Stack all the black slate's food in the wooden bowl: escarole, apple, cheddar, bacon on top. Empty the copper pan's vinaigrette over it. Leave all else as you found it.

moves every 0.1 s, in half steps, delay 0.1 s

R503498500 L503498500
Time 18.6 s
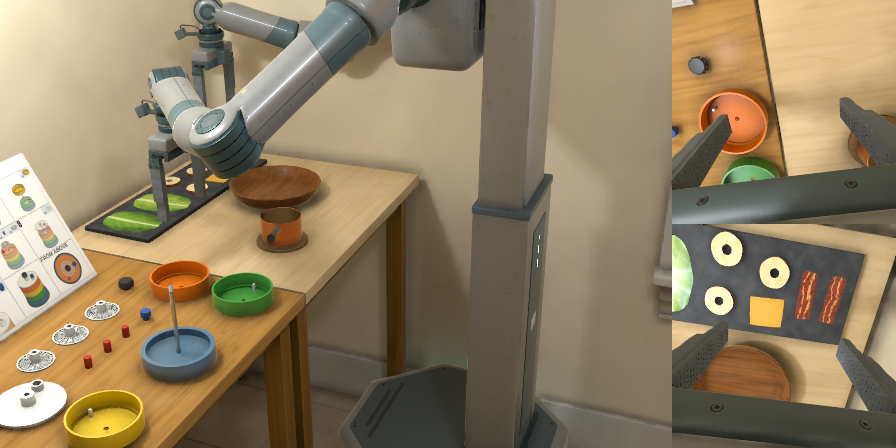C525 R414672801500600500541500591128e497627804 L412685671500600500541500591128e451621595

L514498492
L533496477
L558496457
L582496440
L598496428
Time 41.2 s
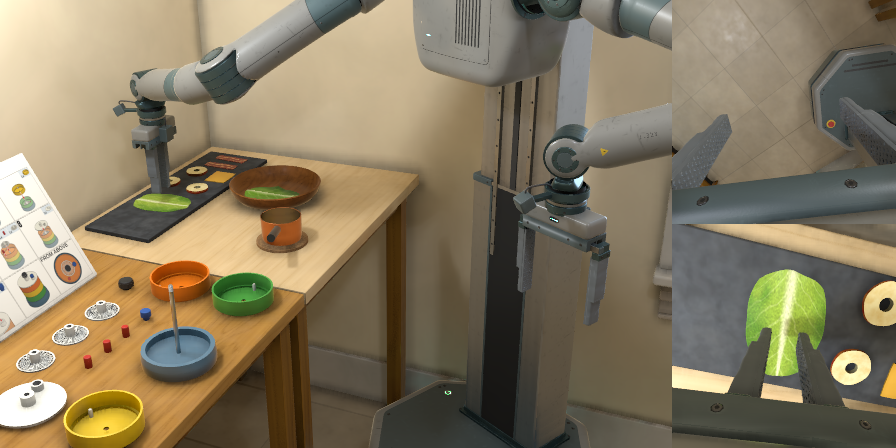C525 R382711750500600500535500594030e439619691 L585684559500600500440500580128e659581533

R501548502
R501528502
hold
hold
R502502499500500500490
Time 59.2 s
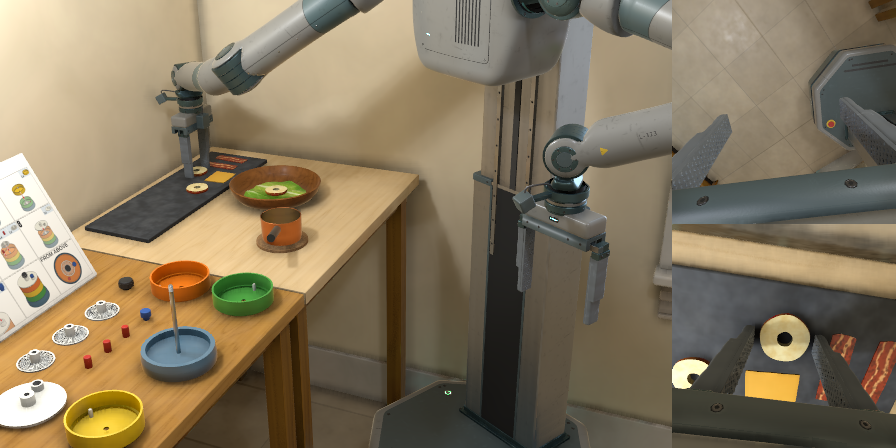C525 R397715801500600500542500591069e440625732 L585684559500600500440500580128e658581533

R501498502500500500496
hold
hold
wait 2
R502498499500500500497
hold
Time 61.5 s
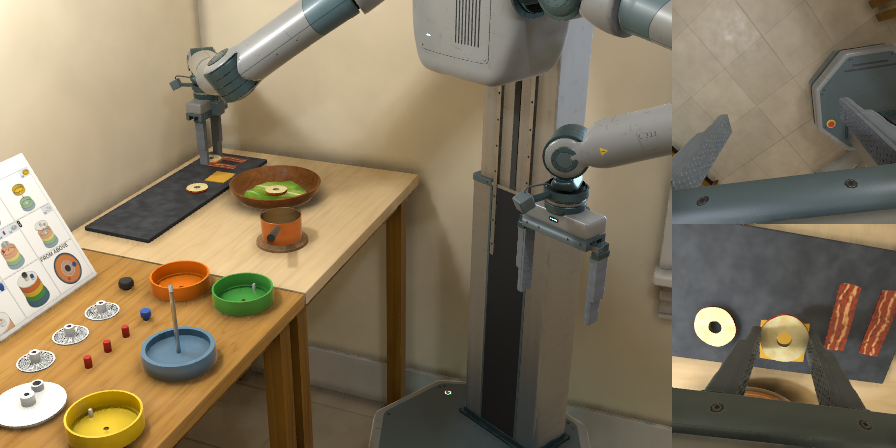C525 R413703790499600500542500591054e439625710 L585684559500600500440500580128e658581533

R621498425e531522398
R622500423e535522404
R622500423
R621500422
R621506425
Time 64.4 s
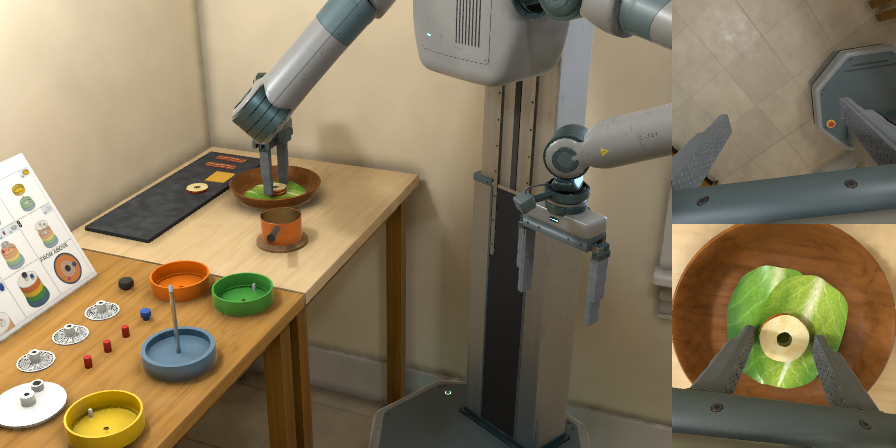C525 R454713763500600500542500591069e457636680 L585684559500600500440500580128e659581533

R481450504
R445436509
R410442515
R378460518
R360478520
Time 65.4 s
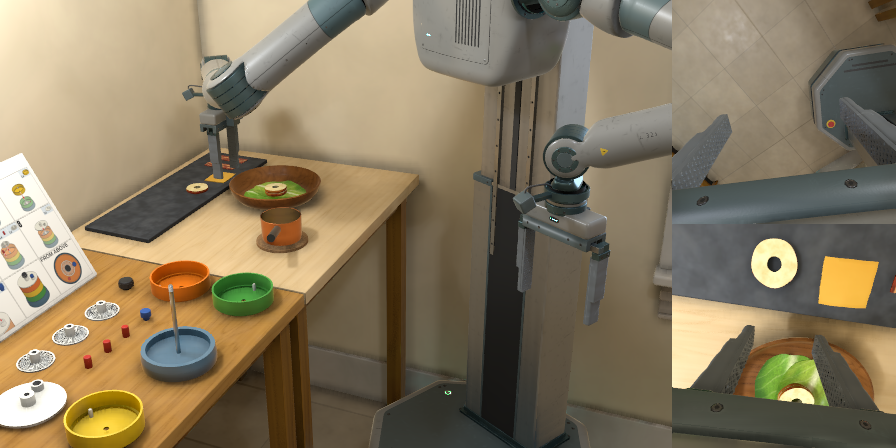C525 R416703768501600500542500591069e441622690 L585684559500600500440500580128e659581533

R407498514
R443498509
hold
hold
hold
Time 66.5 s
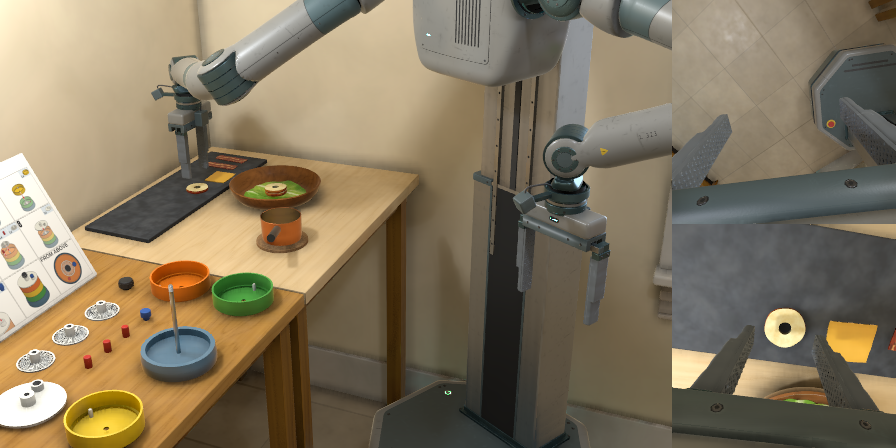C525 R401706770500600500542500591069e439621696 L585684559500600500440500580128e659581533

R504558502
R501550502
R501538502500500500500
R501522502
hold
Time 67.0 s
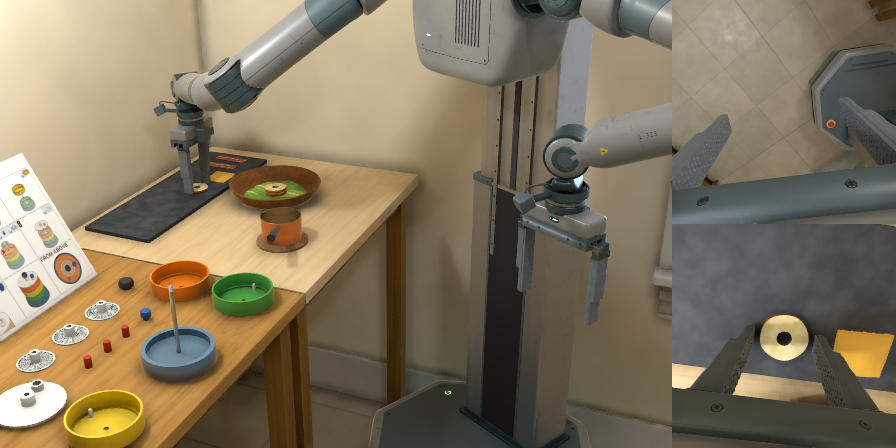C525 R402715770500600500542500591069e441626699 L585684559500600500440500580128e659581533

hold
R501500502500500500497
R501500502500500500496
hold
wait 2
R501498502500500500497
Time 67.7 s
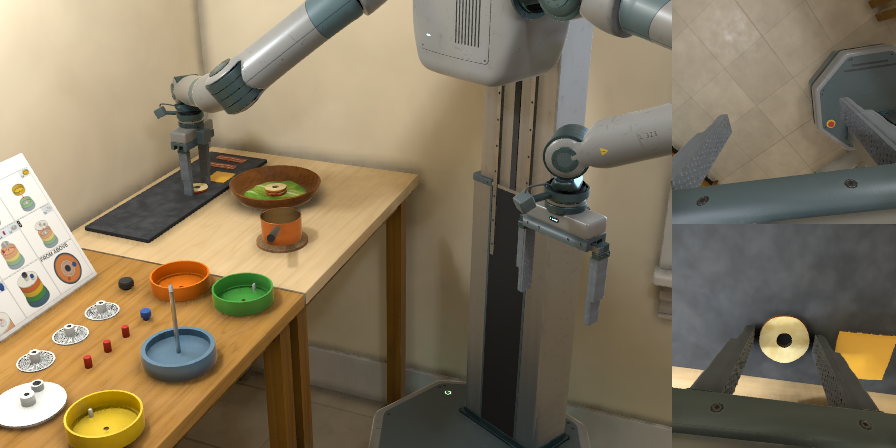C525 R402716770500600500542500591065e441626699 L585684559500600500440500580128e659581533

hold
R501498502500500500497
hold
R501500502500500500497
hold
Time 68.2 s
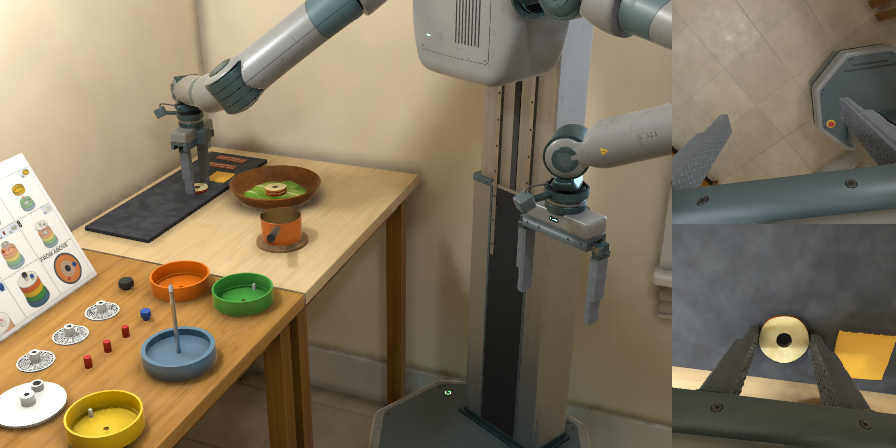C525 R402715770500600500542500591056e441626699 L585684559500600500440500580128e659581533

R503500500500500500497
hold
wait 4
R507472500
R519448499e488474476
R548428495
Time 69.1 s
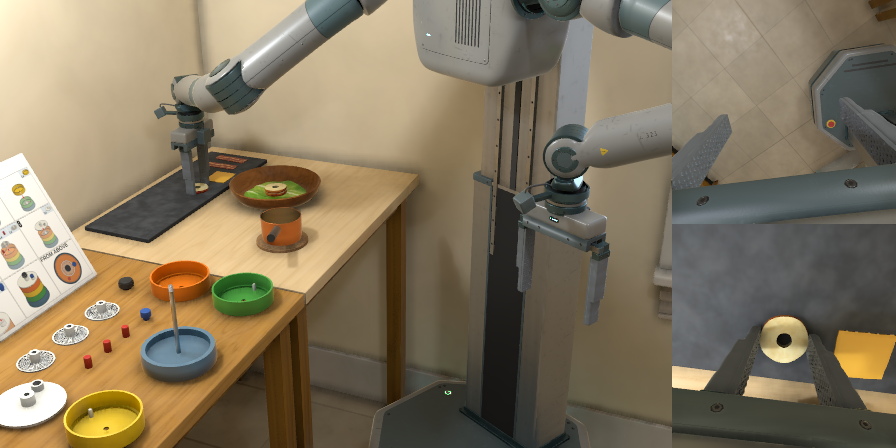C525 R402714770500600500542500591055e441625698 L585684559500600500440500580128e659581533

R584430490
R616448487
R635468483
R645484483
R649494483
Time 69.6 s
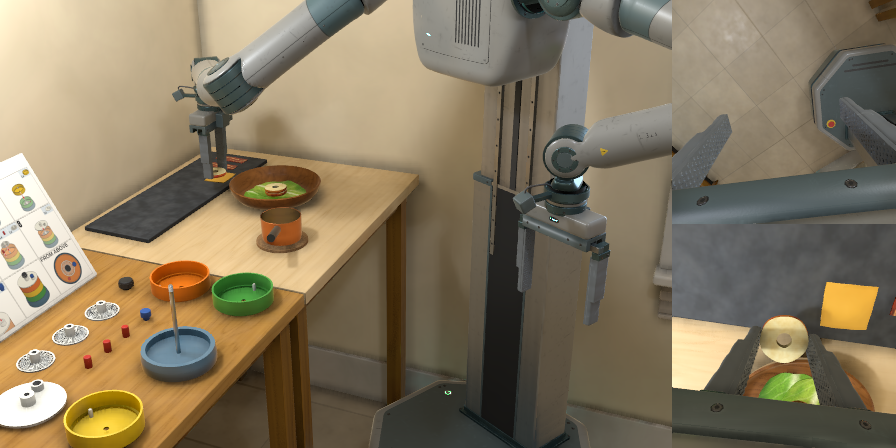C525 R420703768499600500542500591055e444624686 L585684559500600500440500580128e659581533

R652500483
R647506482e543536467
R627520486e540536477
R602534489499500498500
R566544493
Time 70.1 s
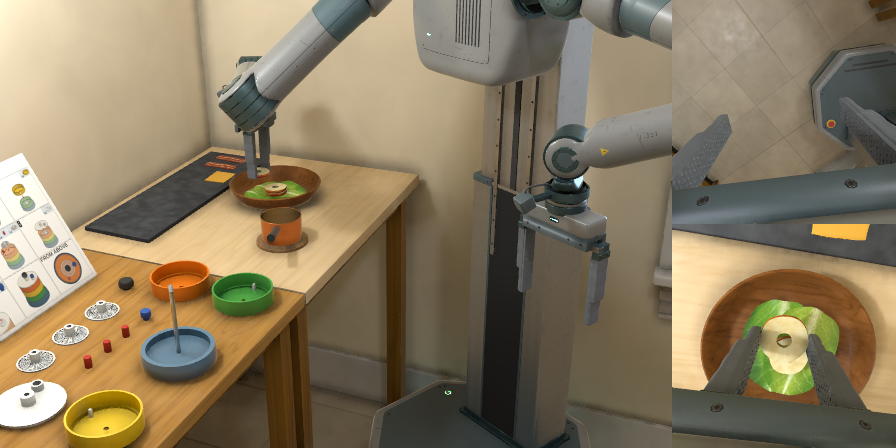C525 R448704764499600500542500591055e453632680 L586684559500600500440500580128e659581533

R535544497
R513534501
hold
hold
hold
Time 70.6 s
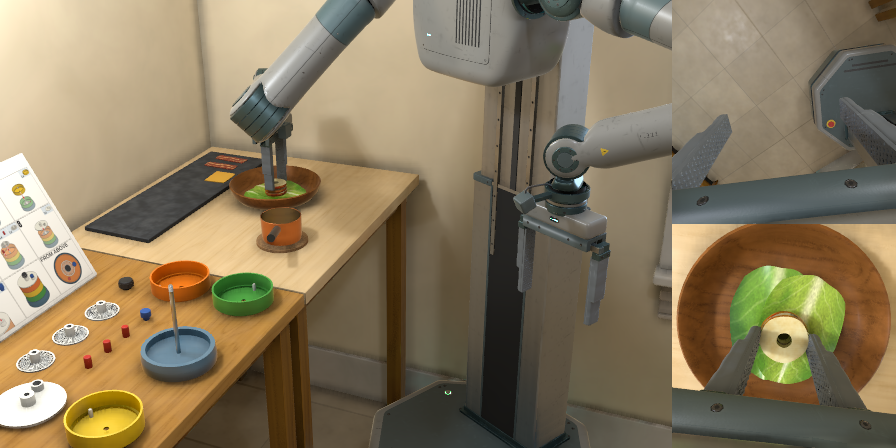C525 R454711763500600500542500591055e456635680 L585684559500600500440500580128e659581533

hold
R501500502500500500514
hold
hold
hold
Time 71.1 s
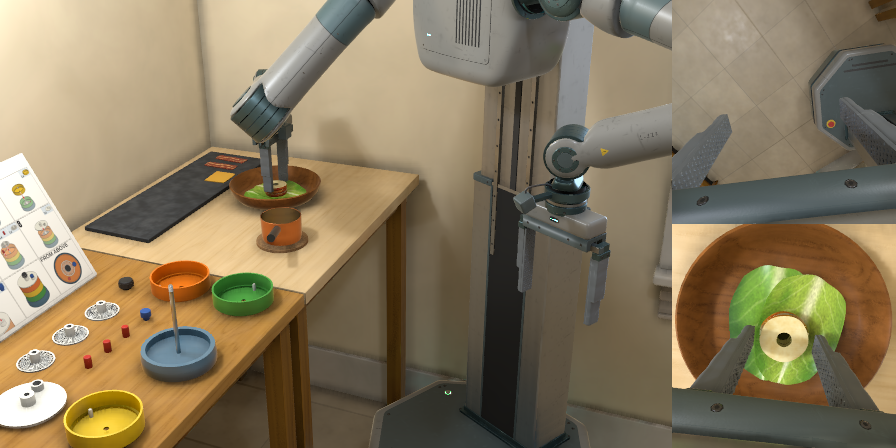C525 R454711763500600500542500591069e456635680 L585684559500600500440500580128e659581533

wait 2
R495476506
R483454514500498500490
R457440533
R430446550500498500492
R405462567500498500500
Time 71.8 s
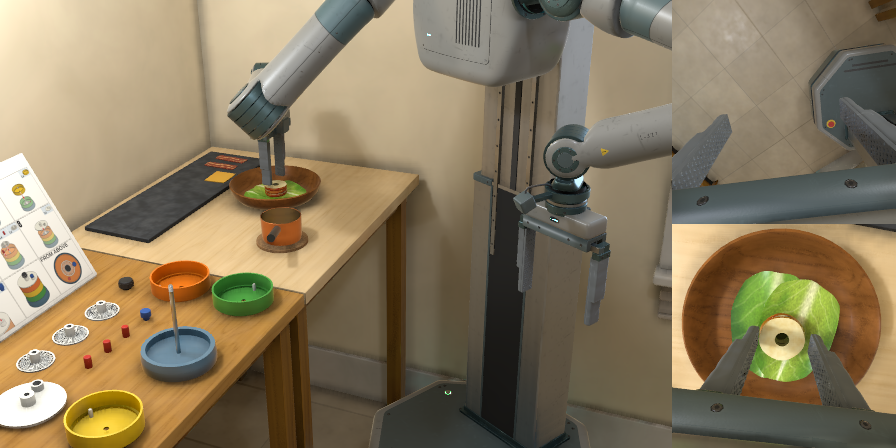C525 R450705766500600500541500591050e452632683 L586684559500600500440500580128e659581533

R393480578499496498491e448472579
R388492581e452474588
R387498582500494500492e457476592
R387500580
R394500575501496502496
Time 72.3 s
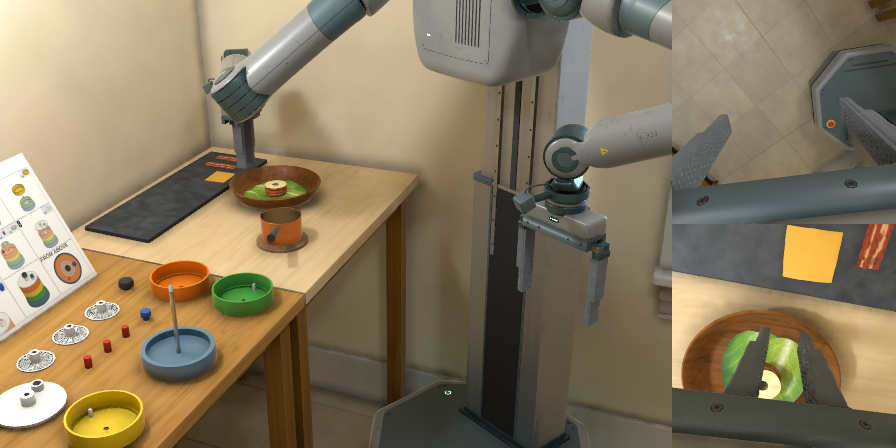C525 R429702780501600500539500592034e442627700 L585684559500600500440500580128e659581533

R410500563
R433500550500498503500
R459500532500498503500
hold
hold
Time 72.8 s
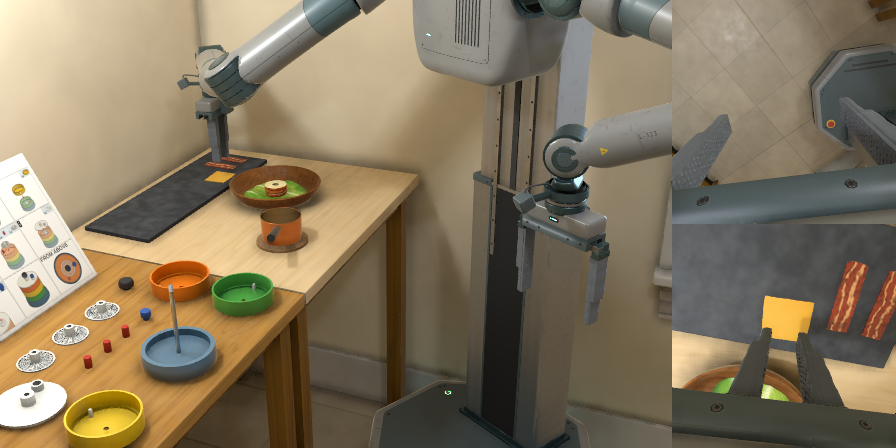C525 R414702791501600499537500593030e439625712 L585684559500600500440500580128e659581533

hold
hold
hold
hold
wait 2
R502498499
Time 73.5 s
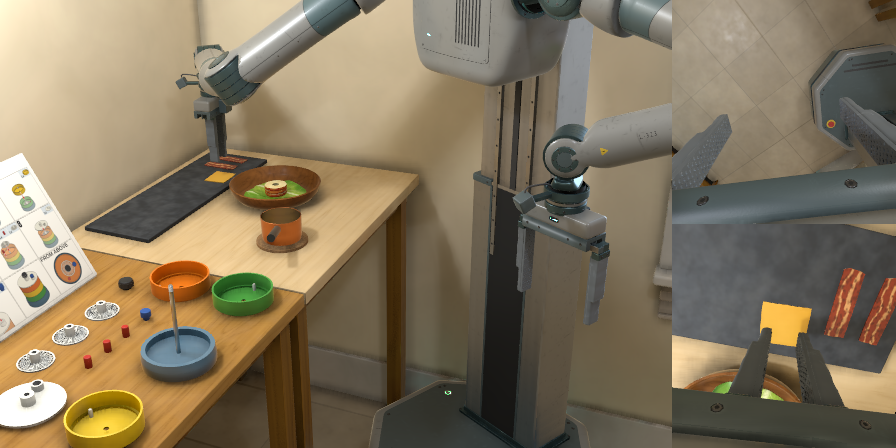C525 R414702791500600500537500593030e439625712 L585684559500600500440500580128e659581533

hold
hold
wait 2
R501524502500502500500
R502548503
R504566502500504500500
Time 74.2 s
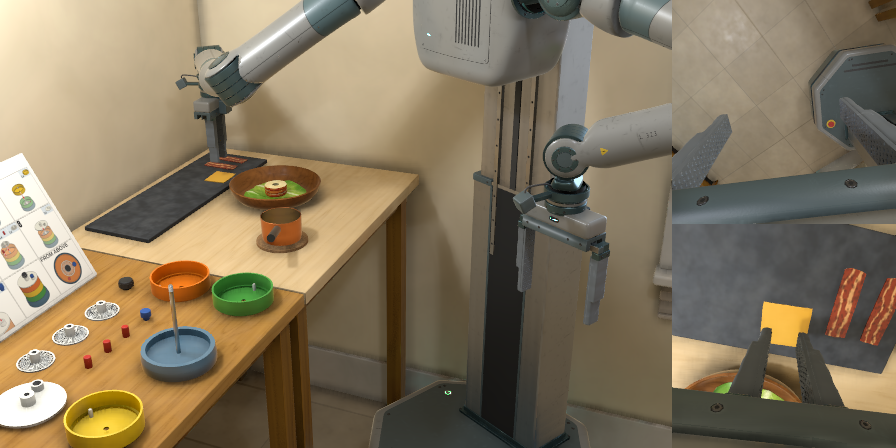C525 R414705791500600500537500593030e440626712 L585684559500600500440500580128e659581533

R503568500
R503558500
R501544502
R501526502
hold
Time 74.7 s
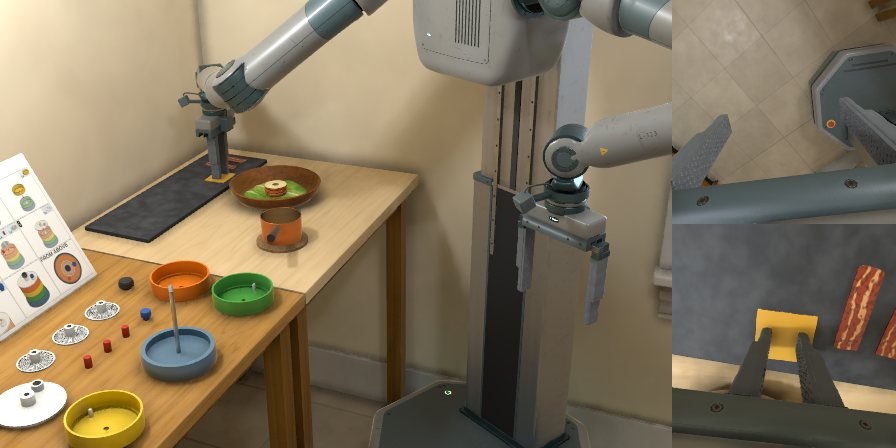C525 R414715791500600500539500592029e443630714 L585684559500600500440500580128e659581533

R503508500500500500490
R501508502500500500490
R501506502500500500490
R500506500500500500490
R500506500500500500490
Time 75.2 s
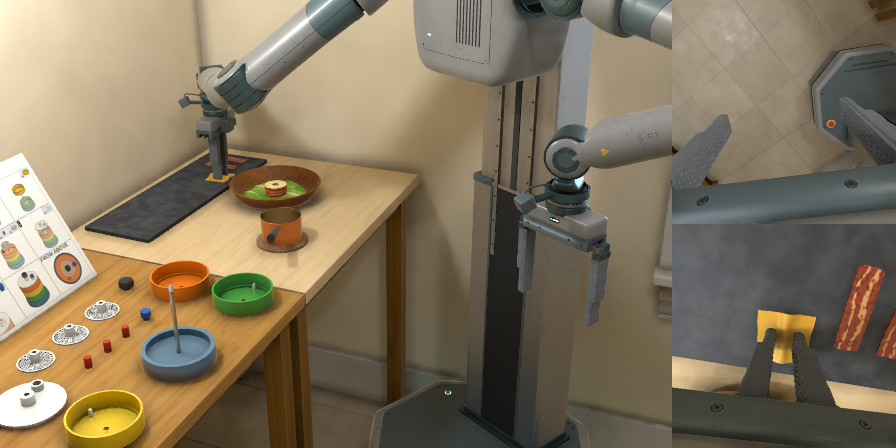C525 R414715791500600500539500592019e443631714 L586684559500600500440500580128e658581533

R500506500500500500491
R502506499500500500495
hold
hold
hold
R504478499499502498500e488484494
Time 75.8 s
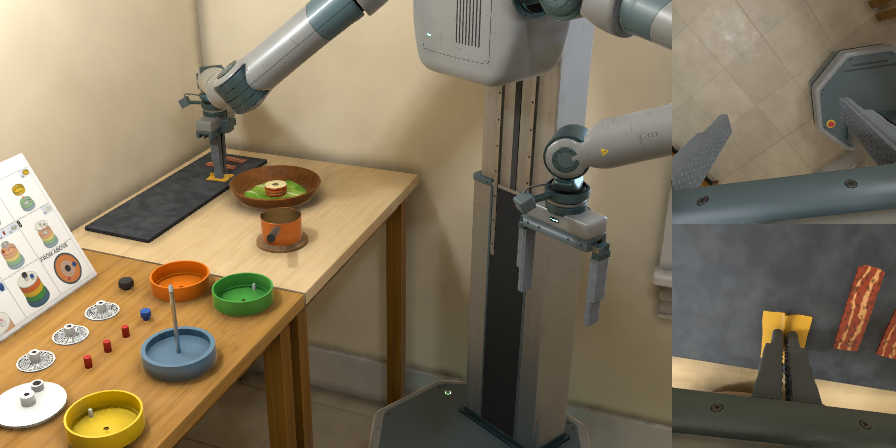C525 R414715791500600500539500592004e443631714 L585684559500600500440500580128e658581533

R508450497499506498500
R516420491500518500500
R527406483500532500500
R539418475500544500500
R544438469500550500500
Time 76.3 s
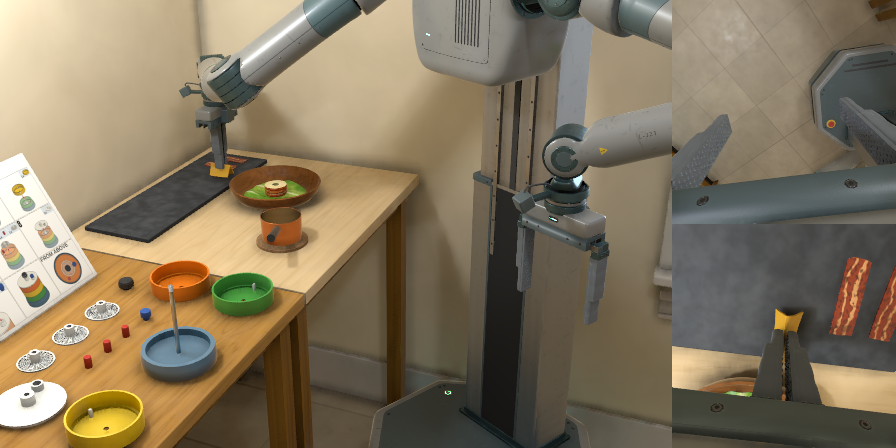C525 R417704790500600500548500588004e439624708 L585684559500600500440500580128e658581533

R546462468499552498500
R547478469499552498500
R545488470499552498500
R547494469500554500500e492476464
R547498469500554500500e490474465
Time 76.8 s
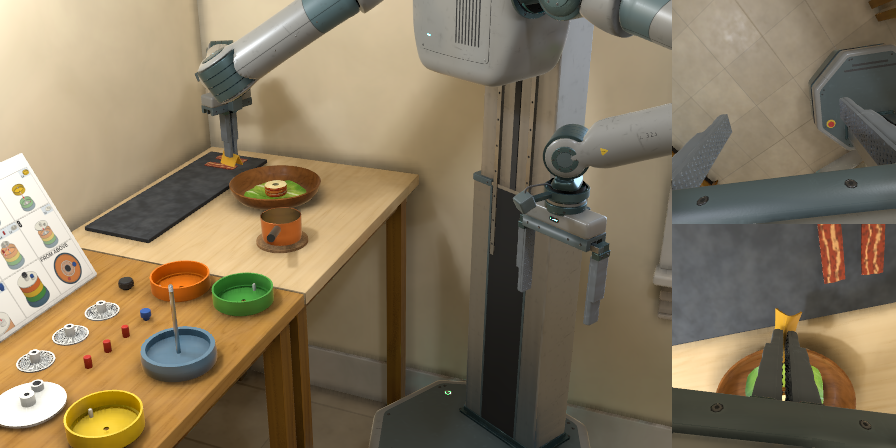C525 R425698783500600500575500566004e437619700 L585684559500600500440500580128e659581533

R547498469500554500500
R547500469499552498500
R547500469499552498500
R548500471499552498500
R546500472500554500500
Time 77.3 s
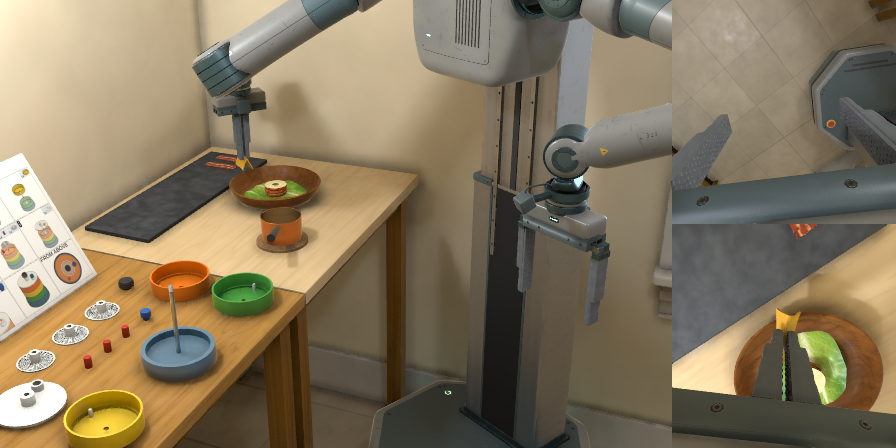C525 R434698777500600500594500535004e436615694 L585684559500600500440500580128e659581533

R547498469500554500500
R547498469500554500500
R547500469500552500500
R545500470499552498500
R545502470499552498500
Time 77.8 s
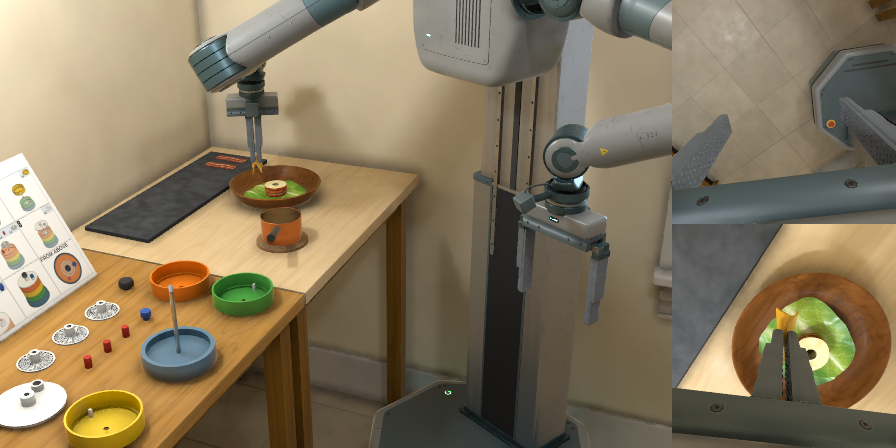C525 R443698771500600500600500499004e435610689 L585684559500600500440500580128e659581533

R545502470499554498500
R547504469500554500500
R545510470500552500500
R535526477500540500500
R525546487499526498500
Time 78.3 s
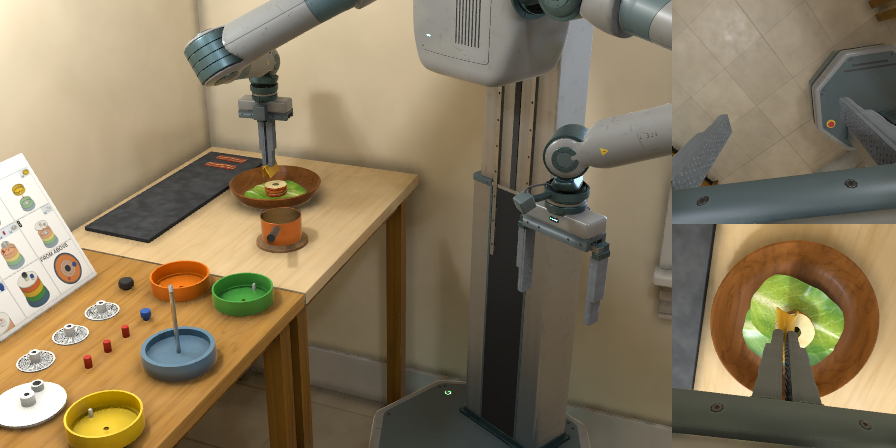C525 R452699765500600500593500464004e434606686 L585684559500600500440500580128e659581533

R514558495499514498500
R507558500
R503540500
R501522502
hold
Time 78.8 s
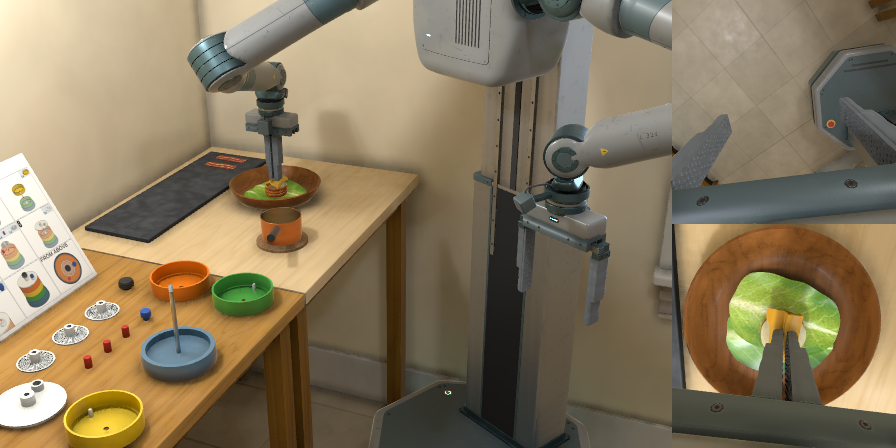C525 R454708764501600500590499456004e436611687 L585684559500600500440500580128e659581533

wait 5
R500500503
hold
hold
R500500503501500502526
hold
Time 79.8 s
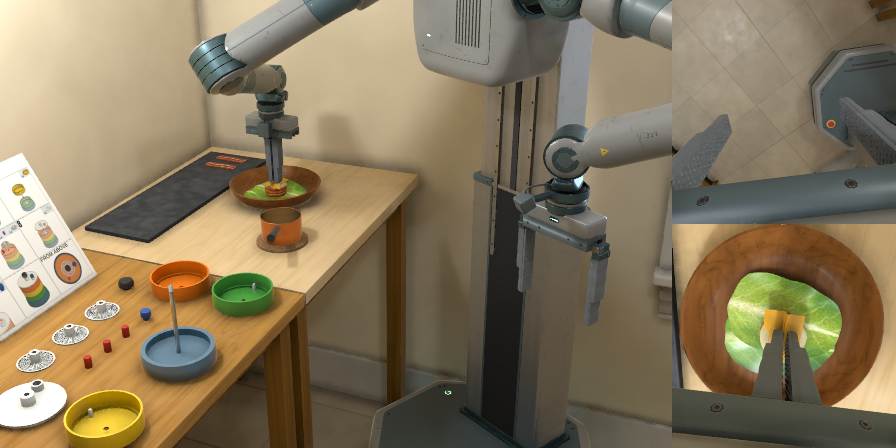C525 R454709764501600500590499456005e436611687 L585684559500600500440500580128e659581533

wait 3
R501502502
hold
hold
R501500502
hold
hold
R495474511
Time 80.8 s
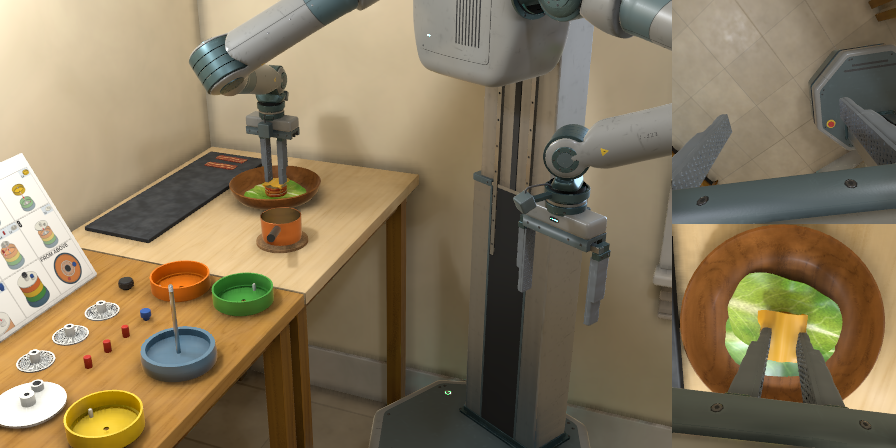C525 R454709764500600501590500456030e436611687 L585684559500600500440500580128e659581533

R488452525
R472442557
R457452589
R443472616
R434488632
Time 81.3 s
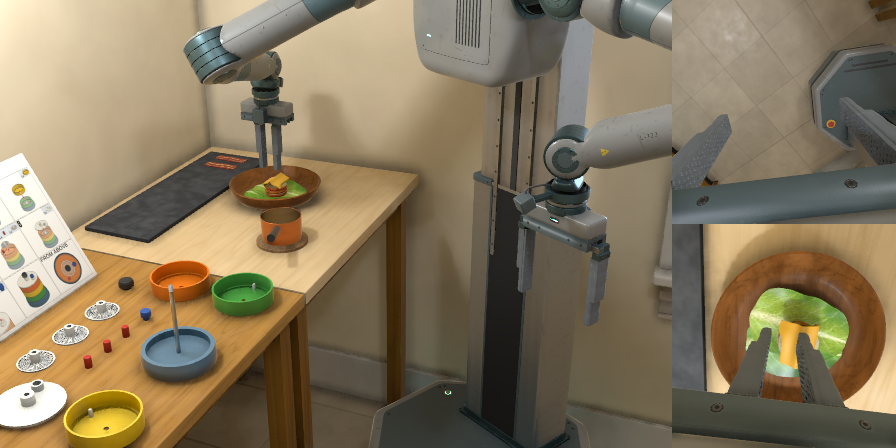C525 R448700775500600501590500456030e431607696 L585684559500600500440500580128e659581533

R430500637
R432504639
R430506637500500500500
R430504637
R431506634
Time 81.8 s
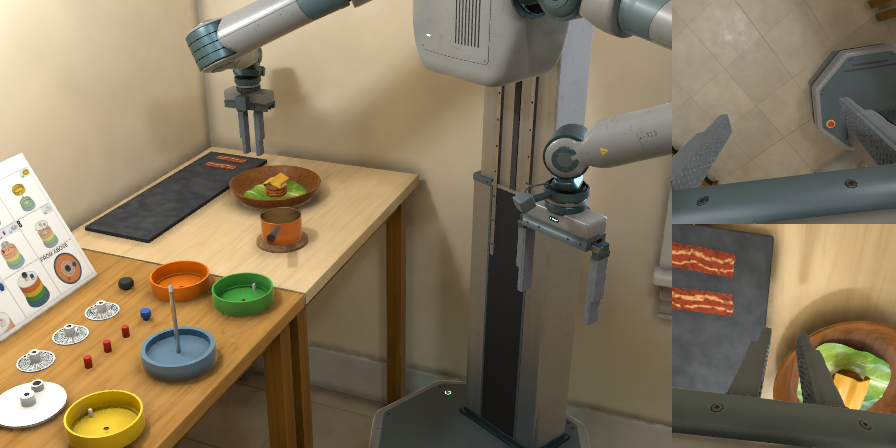C525 R434701801501600500590499456030e430608721 L585684559500600500440500580128e659581533

R436504628
R445504610
R458502586
R474502553
hold
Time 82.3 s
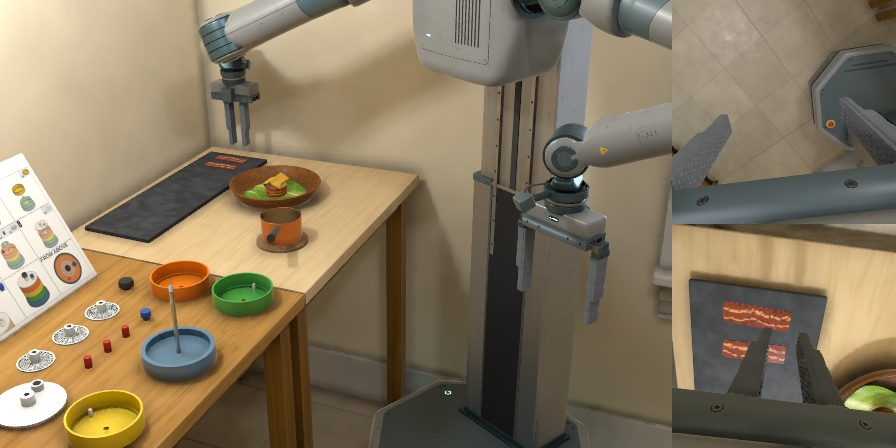C525 R424702822501600500590499456030e433609742 L585683559500600500440500580128e659581533

hold
hold
hold
hold
hold
hold
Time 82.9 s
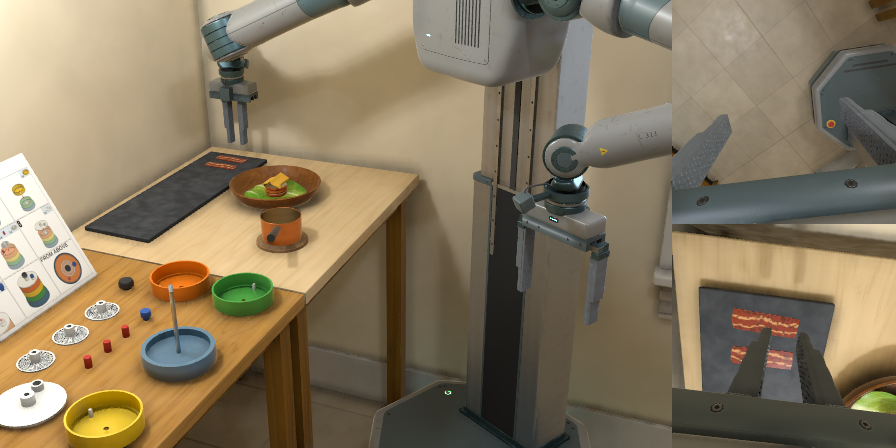C525 R423702823500600500590500456030e434610743 L585684559500600500440500580128e658582533

hold
R504496499
hold
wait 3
R499524498498502501500
R498546497498504501500
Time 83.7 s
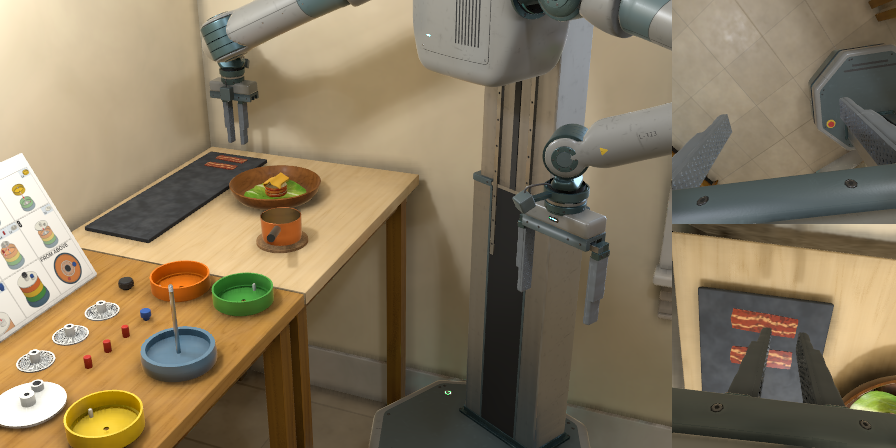C525 R423702823500600500590500456030e434610743 L585684559500600500440500580128e658581533

R498564497
R499566498501504502500e519528513
R499556498
R502542499
R502524499
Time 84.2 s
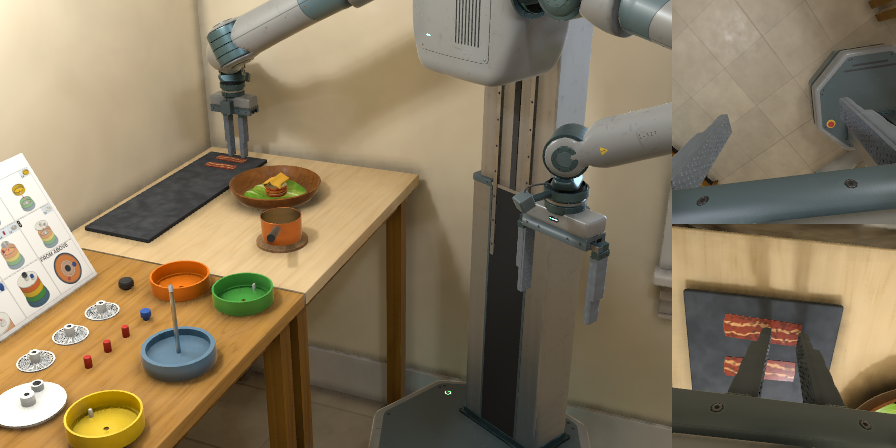C525 R423714822500600500589500454030e437615745 L585683559500600500440500580128e658581533

R503512500500500500500
R502504499500500500497
R502504499500500500490
R500504500500500500490
R500504500500500500490
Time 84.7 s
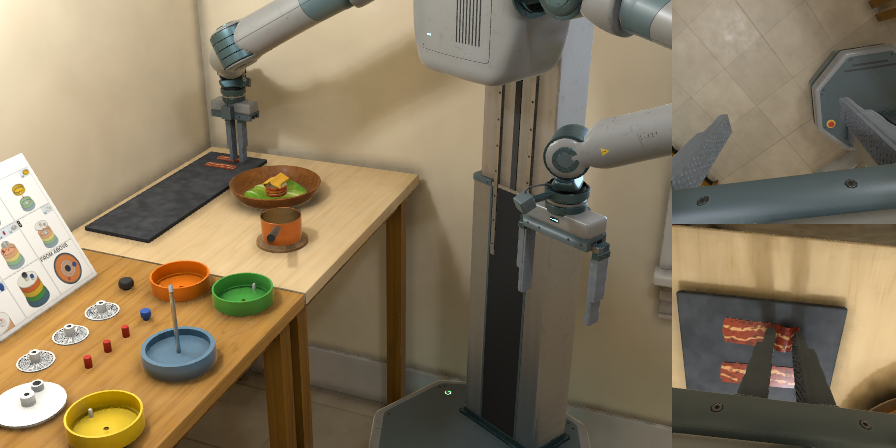C525 R423715822500600500589500454018e438615745 L585684559500600500440500580128e658581533

R500504500498500501491
R502504499498500501495
hold
hold
R502504499499500498500
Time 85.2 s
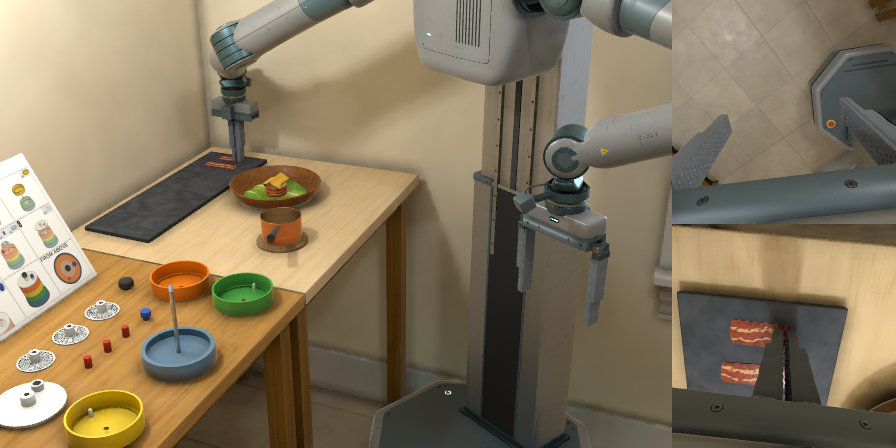C525 R423715822499600500589501453004e438615745 L585684559500600500440500580128e658582533

hold
R502504499499500498496
hold
hold
R502478499500500500509
R502448499
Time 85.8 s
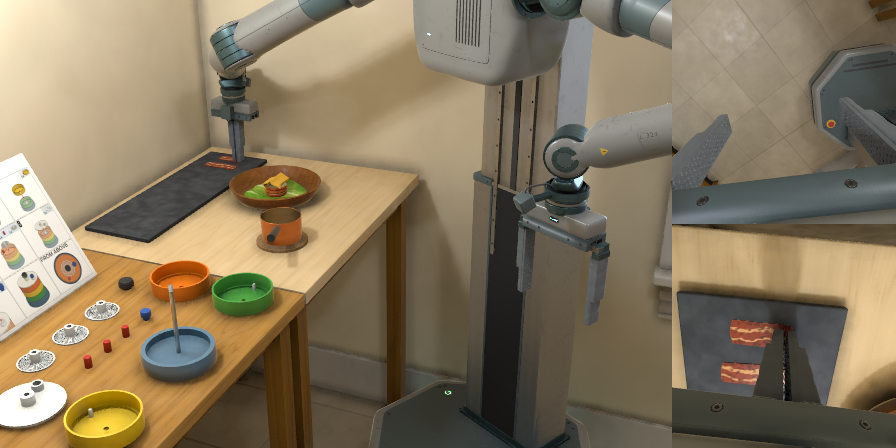C525 R423715822500600500588500453004e438615745 L585684559500600500440500580128e658582533

R503408498
R507380490
R517374466
R528384436
R541414405499498498500e462450394
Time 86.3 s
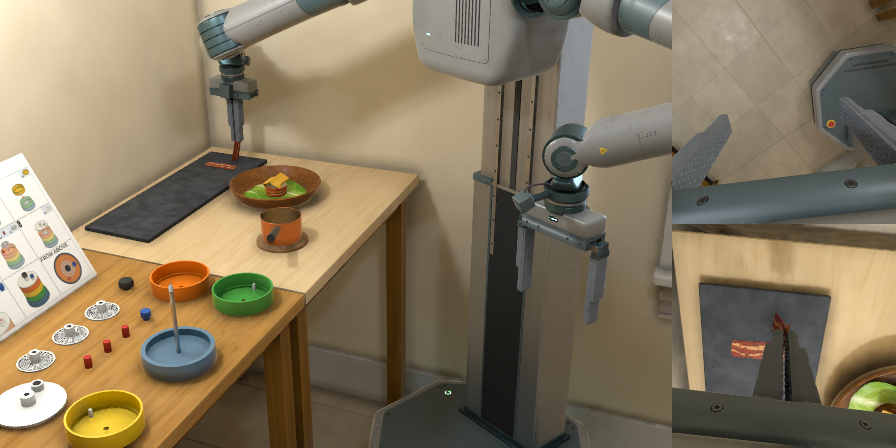C525 R424695818499600500588501453004e431605736 L585683559500600500440500580128e658582533

R547442383
R554470369
R558486364499498498500
R560494362
R560498362497498500500
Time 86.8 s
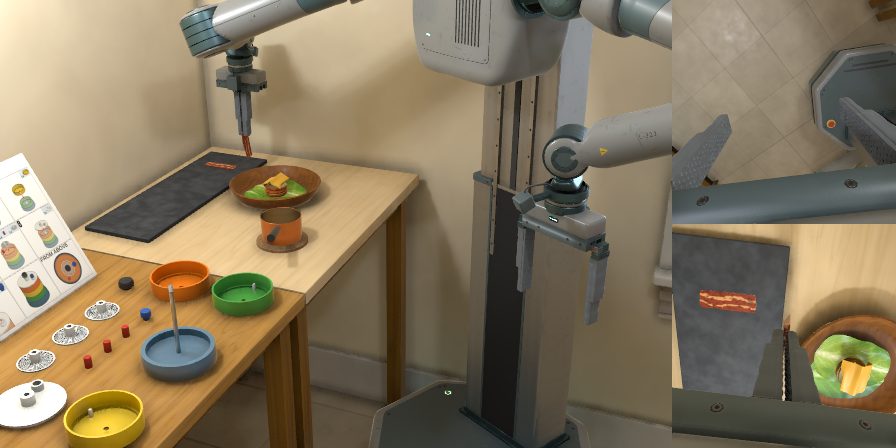C525 R434688794499600501589501454004e427600712 L585684559500600500440500580128e658581533

R557506366
R555516378499498498500
R552534404499498498500
R548552432
R549556455
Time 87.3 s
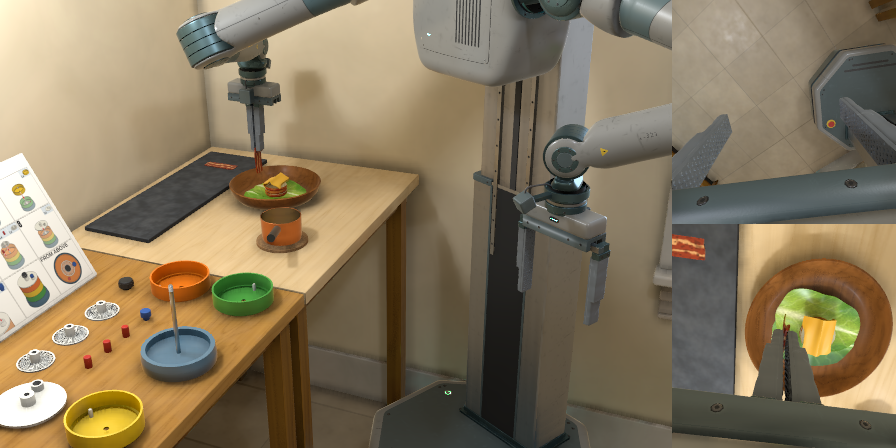C525 R444692771500600500590500455004e430602692 L585684559500600500440500580128e658581533

R553550467
R555540474
R554534476
R548534478
R545534480
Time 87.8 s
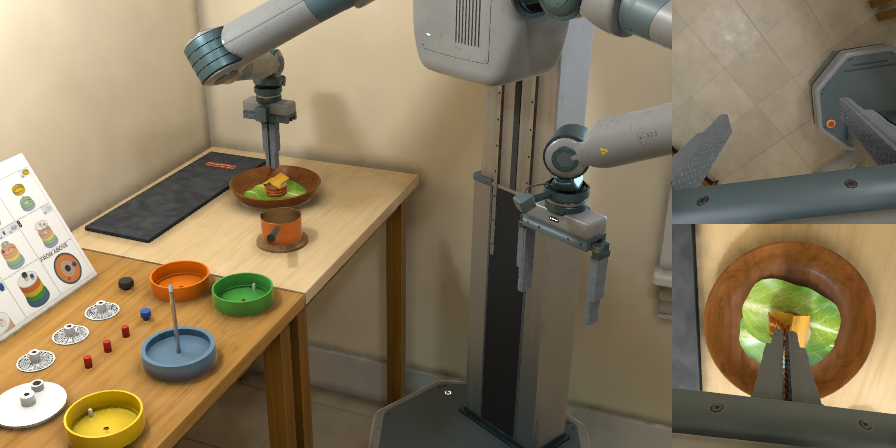C525 R454701766500600500590500455004e434609688 L585684559500600500440500580128e659581533

R537536483
R534534486
R521524492
R514514495
hold
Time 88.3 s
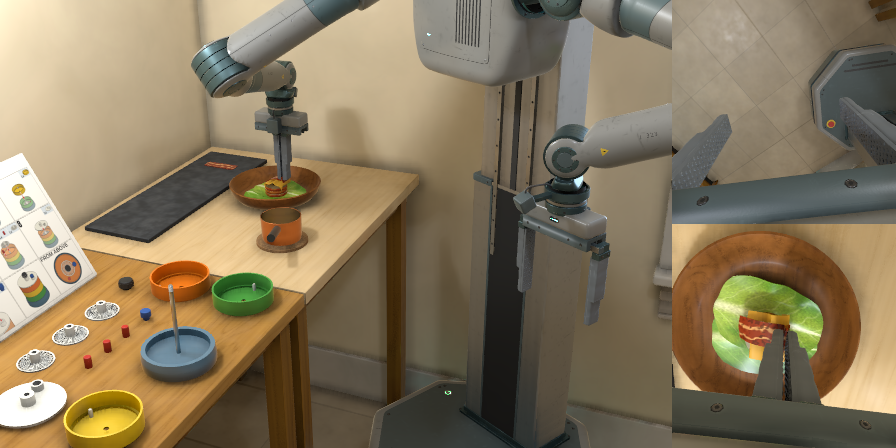C525 R460706763500600500590500456004e437613686 L585684559500600500440500580128e659581533

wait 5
R500500503
hold
hold
R500500503500500500514
hold
hold
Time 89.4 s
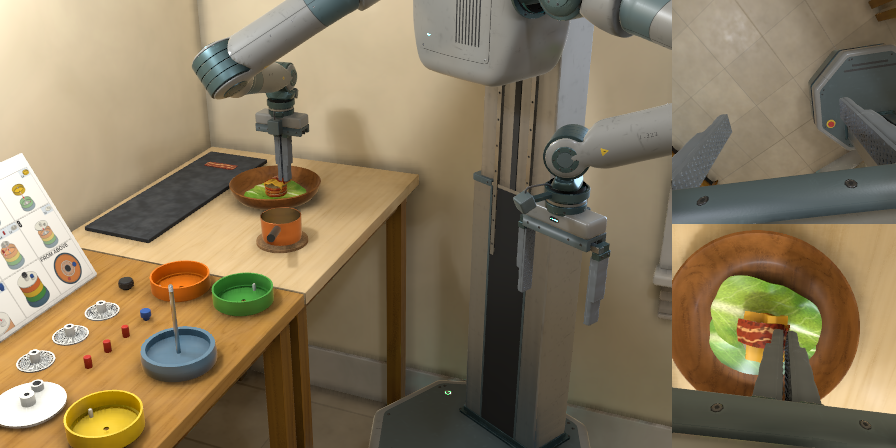C525 R460707763500600500590500456017e437614686 L585684559500600500440500580128e659581533

hold
hold
hold
R494476509
R485454520500498500503
R462444547
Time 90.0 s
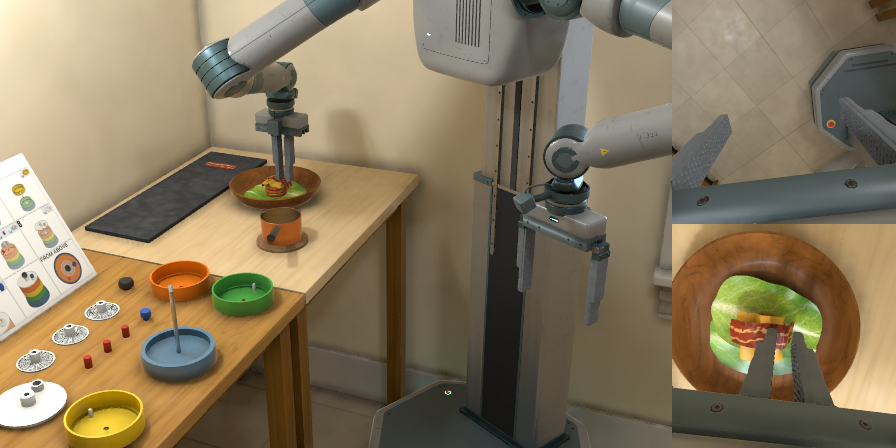C525 R459704763500600500590500456021e437612686 L585684559500600500440500580128e659581533

R439452573
R418472595500498500500
R407492607500498500503
R405504611
R403508612500498500500
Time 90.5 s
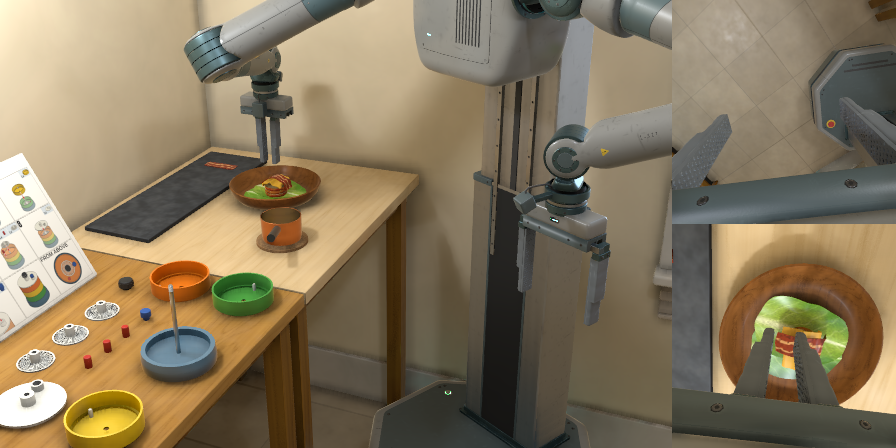C525 R446699778500600500590500457024e431608701 L585684559500600500440500580128e659581533

R402508611501496502500
R402510611501496502504
R405510609
R409510603501498502500
R424508586
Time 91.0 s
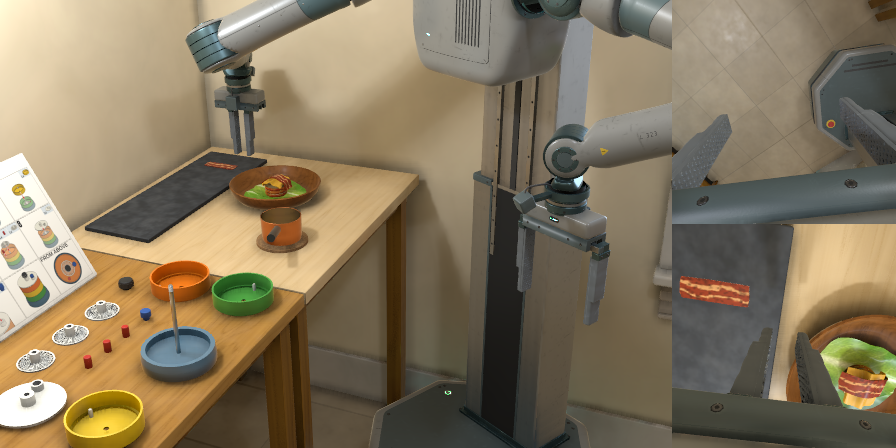C525 R427701799501600499591499459028e430608721 L585684559500600500440500580128e659581533

R441506569501498502500
R464502543
hold
hold
hold
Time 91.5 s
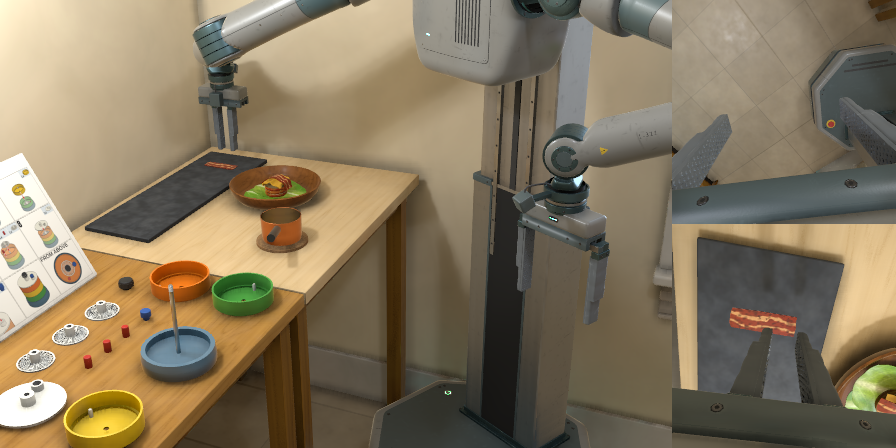C525 R418702810501600500591499459028e431609731 L585684559500600500440500580128e658581533

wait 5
R502498499
hold
hold
R502522499
R500546500498502501500
